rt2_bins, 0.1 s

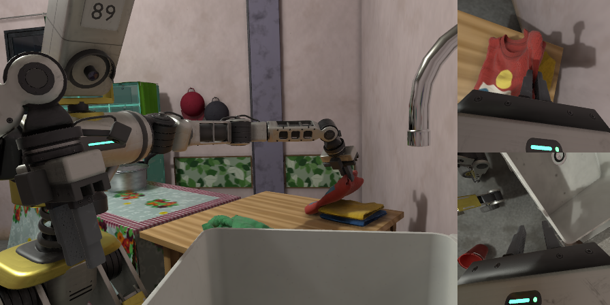R 357 -234 232, 15 9 -98, 99 -4 14, 34. L 393 791 139, 18 53 -83, 98 -15 12, 7. Base. Camera 744 -494 400, -55 83 -12, 84 54 -5

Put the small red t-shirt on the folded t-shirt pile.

0 128 128 128 128 128 128 176 133 128 128 126 127 129 238 128 128 128
